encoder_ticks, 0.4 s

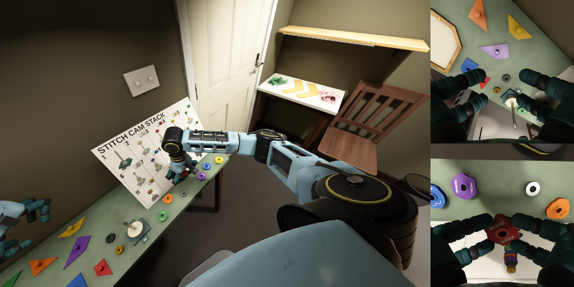R joints 56 29 -70 95 61 -94 -52, 466 -93 59, 1 0 -100, -37 93 0, 19, tips 19 -17 107, 19 17 108, -19 18 108, -19 -18 108. L joints 118 69 -123 111 -83 80 6, 441 321 173, 0 0 -100, 85 -53 0, 36, tips 19 26 111, 19 -26 110, -19 -26 110, -19 26 111. Torso joints 732. Base. Camera 122 -40 611, 58 -35 -74, -52 -85 0
2690,2375,1256,3129,2740,974,1456,19,19,-17,107,19,17,108,-19,18,108,-19,-18,108,3392,2834,644,3306,1100,2958,2115,36,19,26,111,19,-26,110,-19,-26,110,-19,26,111,732,0,0,2048

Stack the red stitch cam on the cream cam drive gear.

2728,2261,1268,3149,2755,884,1713,4,19,-10,101,19,4,98,-19,4,98,-19,-4,98,3392,2834,644,3306,1099,2957,2114,36,19,26,110,19,-25,110,-19,-25,110,-19,26,111,732,0,0,2048
